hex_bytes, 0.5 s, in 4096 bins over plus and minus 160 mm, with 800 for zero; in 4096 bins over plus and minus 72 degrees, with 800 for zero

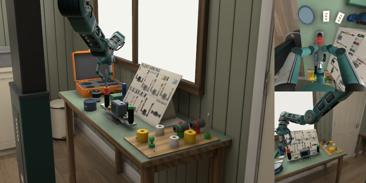R -174 444 1853, 1 100 0, 100 -1 8, 10, tips 0 -16 151, 10 6 151, -11 6 150. Base. Camera 635, 0 27 96, 100 0 0

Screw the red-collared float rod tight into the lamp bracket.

7FB8038067FD7F6D00FFF80082A7EB7CD7D87D083E7D97D3800800800
